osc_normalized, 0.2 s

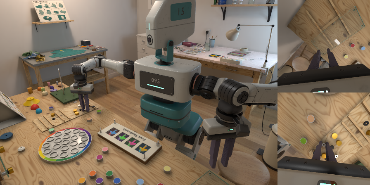R 289 -423 19, 0 1 -100, 46 -89 -1, 17. L 377 394 127, 0 -1 -100, 70 -72 0, 30. Base. Camera 907 479 617, -71 -55 -43, -60 80 -3

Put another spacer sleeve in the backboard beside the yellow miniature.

[0.000, 0.000, 0.000, 0.000, 0.000, 0.000, 0.88, 0.000, 0.000, 0.000, 0.000, 0.000, 0.000, 0.53, 0.000, 0.000, 0.000]
